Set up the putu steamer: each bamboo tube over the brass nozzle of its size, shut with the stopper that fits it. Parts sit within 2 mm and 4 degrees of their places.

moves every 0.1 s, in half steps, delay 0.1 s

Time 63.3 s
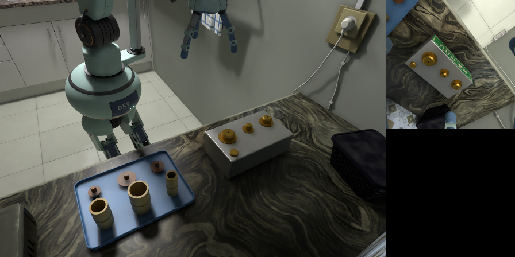C542 R510565406501600500565500576142t500418647i571541647m429541647e438494455

hold
B504502500
B514506500
B524510500
B524510500
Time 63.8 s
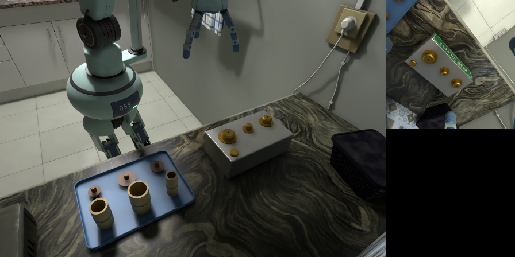C542 R512564406501600499565500576142t500418647i571541647m429541647e440494454

B514506500
hold
hold
hold
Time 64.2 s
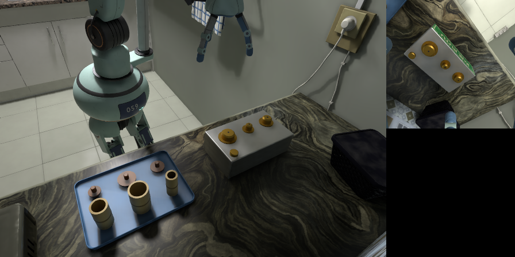C542 R518565404501600500565500576142t500418647i571541647m429541647e447494452

hold
hold
hold
hold
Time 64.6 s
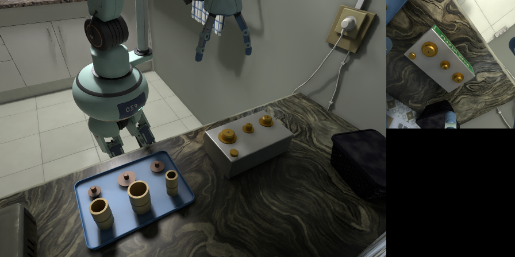C542 R519565404501600500565500576142t500418647i571541647m429541647e447494452

R487502484500504500500t500511500i491495500m509495500
R474508467500508500500t500512500i490494500m510494500
R458512451500512500500t500510499i491495499m509495499
R449514441500516500500t500507499i491495499m509495499
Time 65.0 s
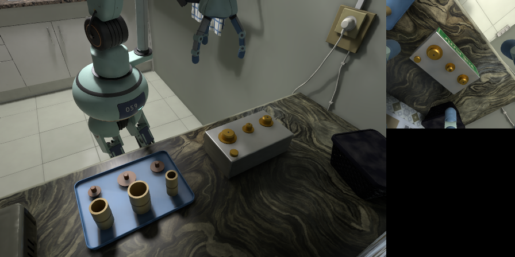C542 R515566399501600500568500573126t500429647i562536647m438536647e446494451

R440516431500518500500t500506500i490494500m510494500
R436518424500518500500t500506500i489494500m511494500
R433522420499520502500t500506500i489494500m511494500
R433524420499520502500t500507500i490494500m510494500
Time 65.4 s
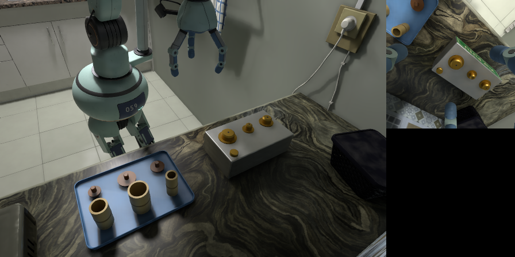C542 R502570384501600500577499564103t500437647i550529647m450529647e444494448

R435524421499520502500t500508500i490494500m510494500
R434526423500520500500t500508500i490494500m510494500
R434528423498520499500t500509500i496498500m504498500
R434532423497520501500t500509500i496498500m504498500
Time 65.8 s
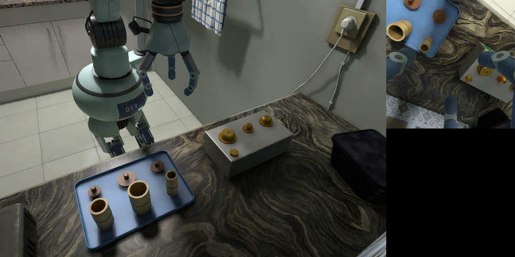C542 R487575366501600501586499551078t500447646i538522647m462522647e443496440

R434534423499520502500t500511500i497498500m503498500
R436536424499520502500t500503500i493496499m507496499
R438540426499520502500t500514497i478487493m522487493
R438544426499522502500t500505499i494497499m506497499
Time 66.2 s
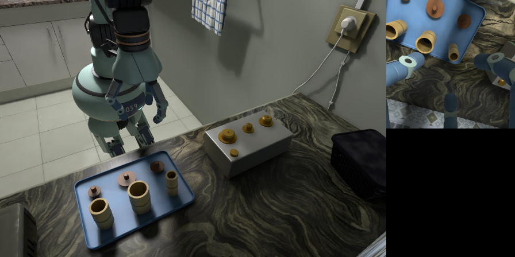C542 R473583350501600500593499537063t500456646i532519646m468519646e442500430

R439548427497520501500t500501501i506504502m494504502
R441552429498520499500
R445560435498520499500t500498501
R448568438499520502500
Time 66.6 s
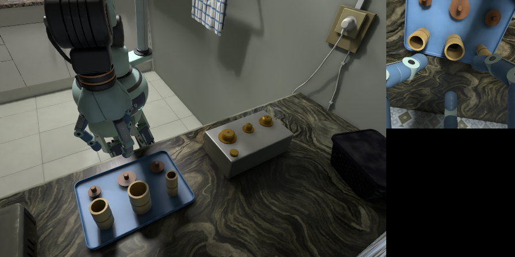C542 R460593334501600500597499523061t500460647i533519647m467519647e440508417

R454576445499520502500
R461582454497520501500
R471580468497518501500
R482574481500516500500
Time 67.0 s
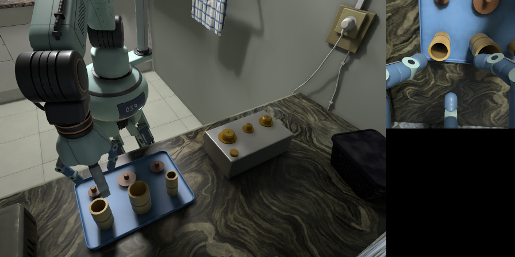C542 R450610323500600500600500508063t500460647i534520647m466520647e438518405

R491556490500512500500
R497540497
R500520500498504499500
hold
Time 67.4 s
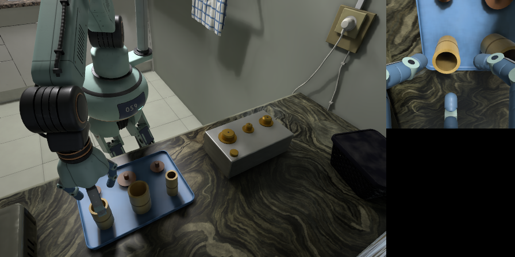C542 R448621321500600500600500501063t500460647i534520647m466520647e437524399

hold
hold
R496522494t500505500i495497500m505497500
R489544490
